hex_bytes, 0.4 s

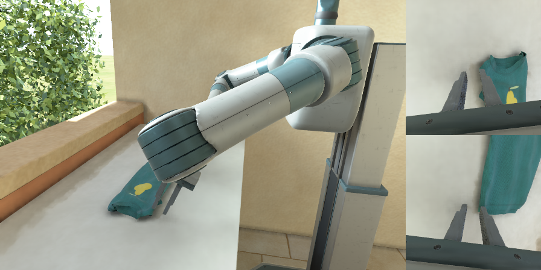R -51 499 1132, -39 92 6, -91 -39 16, 29. L -117 498 752, -39 92 7, -90 -40 16, 28. Base. Camera 1339, 1 32 95, 100 -3 0

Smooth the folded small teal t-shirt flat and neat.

8088566919B0801801C6F7F98576959AC8007FFC80800800800
